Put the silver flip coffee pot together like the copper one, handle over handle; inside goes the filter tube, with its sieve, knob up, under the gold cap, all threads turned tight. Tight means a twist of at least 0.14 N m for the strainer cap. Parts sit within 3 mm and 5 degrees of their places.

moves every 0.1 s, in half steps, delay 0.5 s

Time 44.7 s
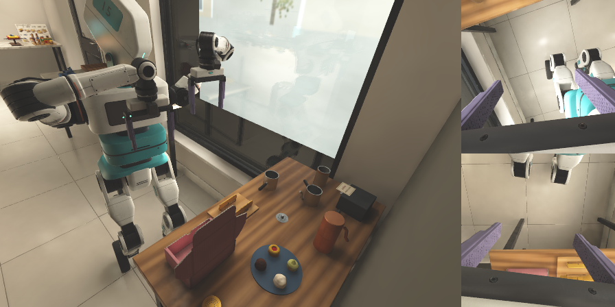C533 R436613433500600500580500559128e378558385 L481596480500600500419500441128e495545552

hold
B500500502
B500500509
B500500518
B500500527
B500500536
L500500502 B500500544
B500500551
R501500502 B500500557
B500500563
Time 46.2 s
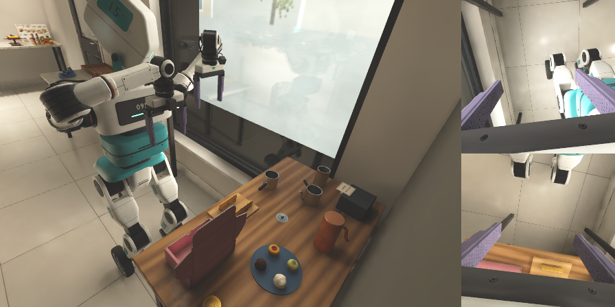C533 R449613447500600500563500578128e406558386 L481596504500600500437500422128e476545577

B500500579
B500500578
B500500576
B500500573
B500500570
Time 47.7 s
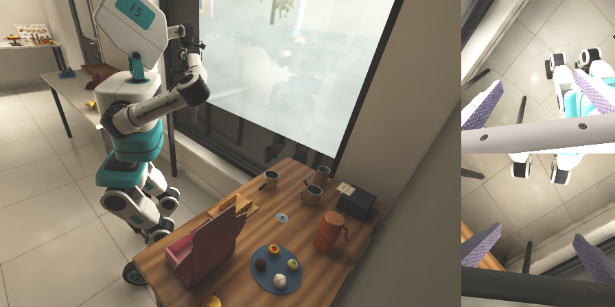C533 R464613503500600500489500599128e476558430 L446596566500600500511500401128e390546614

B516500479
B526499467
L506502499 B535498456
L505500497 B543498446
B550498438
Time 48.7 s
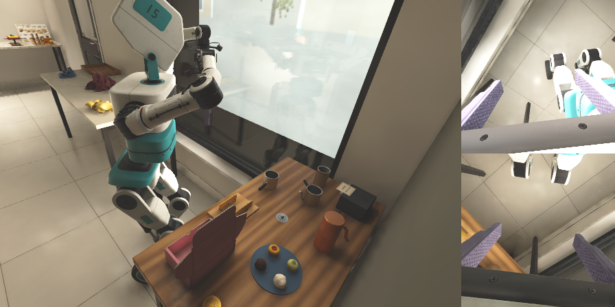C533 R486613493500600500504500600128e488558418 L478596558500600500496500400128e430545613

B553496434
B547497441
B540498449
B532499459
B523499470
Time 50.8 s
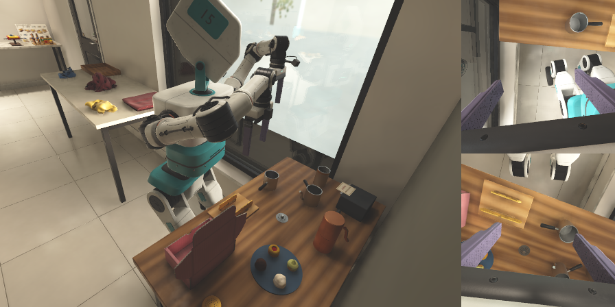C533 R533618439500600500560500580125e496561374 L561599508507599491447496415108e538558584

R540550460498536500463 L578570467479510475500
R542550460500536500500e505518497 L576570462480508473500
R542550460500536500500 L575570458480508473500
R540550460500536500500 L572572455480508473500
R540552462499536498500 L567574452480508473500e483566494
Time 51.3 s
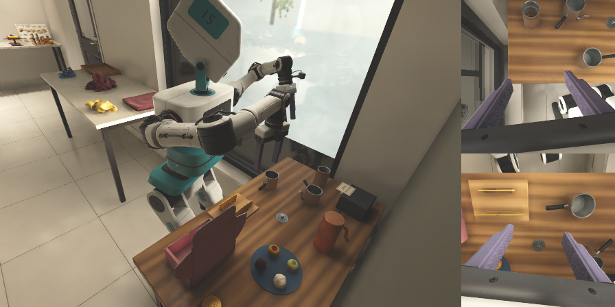C533 R545632428500600500584500554066e496569370 L584618502525591468437491423092e545588590

R537556463499536498500 L559576450480508473500e481562492
R534560467500536498500 L547578447480506471500e482560490
R529564472500536500500 L537580447480506471500e486546491
R519558482498532500500 L523572452483506476500e490540489
R508548492499524498500 L511560463486504480500e489540487
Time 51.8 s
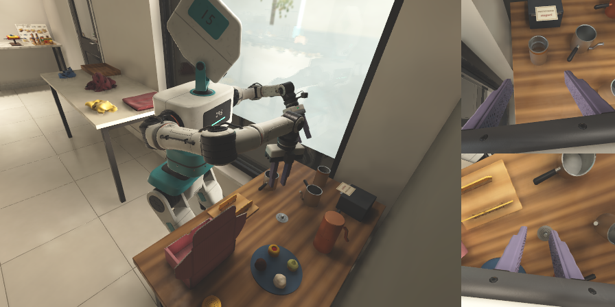C533 R557646416499600500598501521039e499575369 L604638491542575449429492430092e543612589

R503528497500514498500 L503534480e492526492
L499512494e497510497
hold
L502500500500500500500
hold
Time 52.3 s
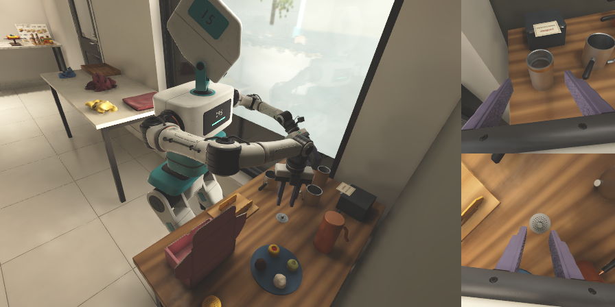C533 R564663409499600500599501488039e501583370 L615659477554553435423499436092e540626586

R502504500 L502502499
R502528500 L511518488
R500554500 L525536473
R502558500 L536542459e526540457
R500546500500500500461 L538538453e532532452
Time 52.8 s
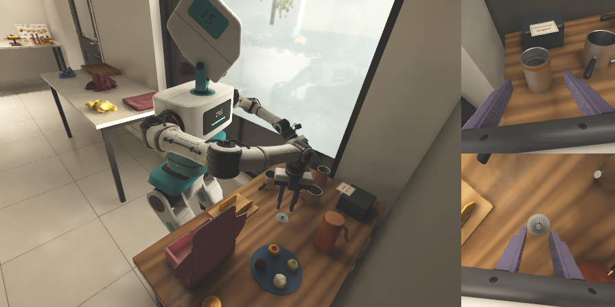C533 R564665409500600500599500484039e501584370 L615662475556550434423500436092e539627585

R500526500 L532528460e528522459
R500508500 L523520472500500500460e523508472
R500502500 L511512486500500500460e513502487
L503506497500500500460e505500497
L500502500500500500460
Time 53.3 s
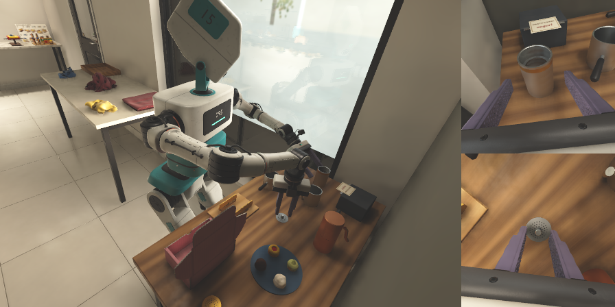C533 R565677409500600500599500484039e503590371 L622670467555550433423500436092e545636576

L502498500500500500460
L500498500500500500490
L500500500500500500490
L500500500500500500490
hold
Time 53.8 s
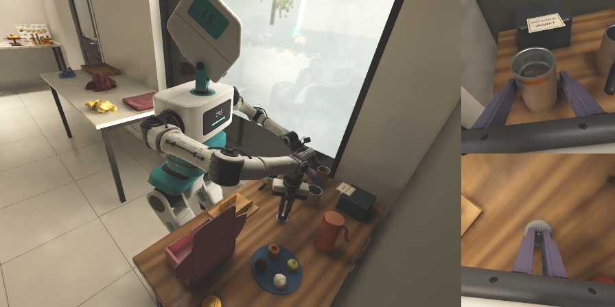C533 R565678409500600500599500484011e503591371 L625673463555550433423500436058e548637572

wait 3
R500472500500504500500 L501470496
R500442500500508500500 L503438488500504500500
R498422500500518500500 L501420469500510500500e539460493
R498416500500528500500 L494418447502514500500e548464478
R500410498500532500500 L477428429502514500500e544486461
R499406498500534502500 L460444417500516500500e535506447
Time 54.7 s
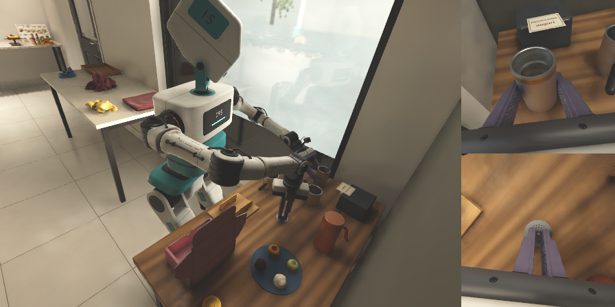C533 R565677409500600500599500484011e503590370 L625673463555550433423500436057e549636572

R497402495500536502500 L447464412500516500500e529518439
R495404495500536500500 L439476410500516502500e524522434
R494404490500536500500 L434484411500516502500
R491406486500536500500 L432486412500516500500e523508438
R484408480500534500500 L430488414500516500500e525500438
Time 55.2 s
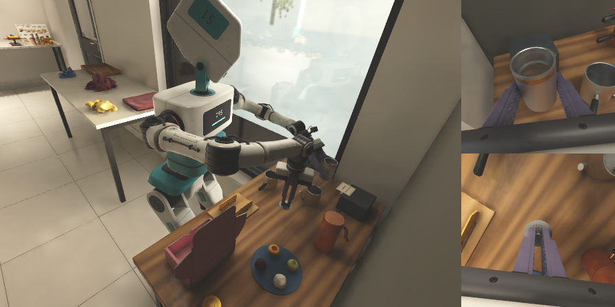C533 R565654408500600500592500462011e500577370 L622652449548551429417500444057e560631564

R480410471500534500500 L427488417500516500500e519502435
R477414466500536500500 L422488418498516500500
R474416463500536502500 L420488420498516500500
R472418461500534502500 L419486424500516500500e510498430
R473430459500536500500 L418486428500516500500e513486435
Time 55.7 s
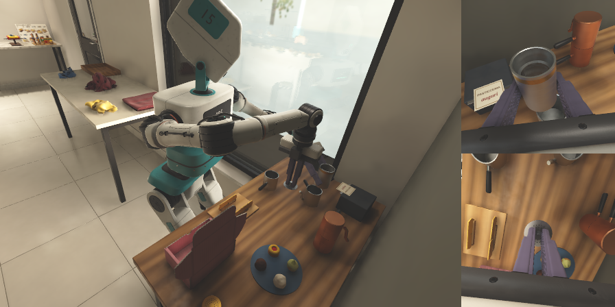C533 R563627406500600500573500432011e495564371 L605646425536551422409500458057e566634545

R477492466500536500500 L414490429498516500500e505492435
R484558474500534500500 L411496432498516501500e495504433
R491592484500534502500e484526470 L409506440498514501500e486514437
R496594493500534500500e491526477 L409518450498514500500e481520448
R498580500500530500500e496524483 L424534474498514500500e479526477
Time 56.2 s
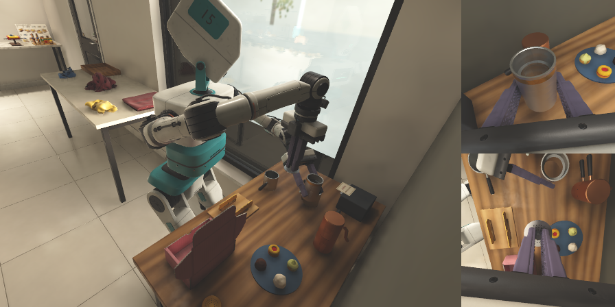C533 R556603396500600500546500411011e486554369 L583643402524551418404500472057e570634526

R498562500500522500500 L446542496498512500500
R500532500500512500500 L470528503
R500510502
hold
hold
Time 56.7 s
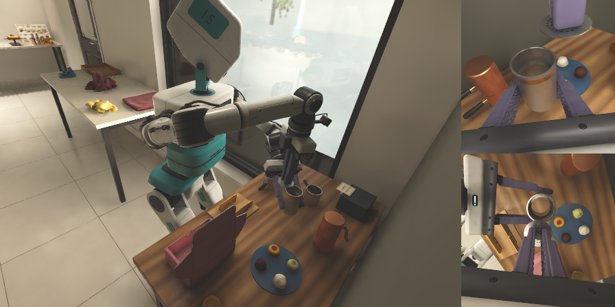C533 R552621391500600500514500401011e483560363 L558645386512550414401500486057e566639512

hold
hold
R500516500500500498500
R500532500
R500530500
R502522500
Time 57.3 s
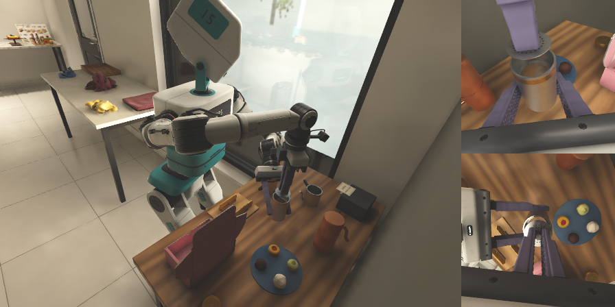C533 R552627391500600500506500400011e483562362 L552650386509550414401500490057e564641513

R500522500
R498528500
R500526500
R500518500
R500508500
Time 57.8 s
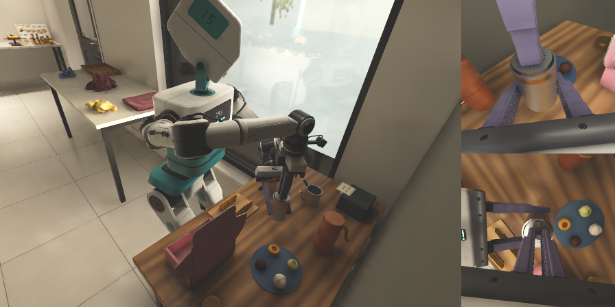C533 R552633391501600500506500400011e483564361 L553650386509550414401500490057e564641513

hold
hold
R500500500500500500510
R500500500500500500507
hold
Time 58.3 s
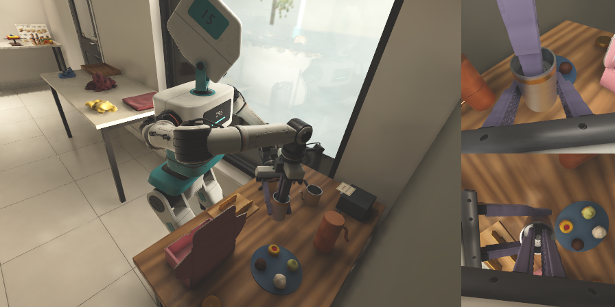C533 R552638391501600500506500400011e483567360 L553650386509550414401500490057e564641513

hold
R500486500
R500458500
R494440488500504500540
R481438465500512500540
R466460441500518500540
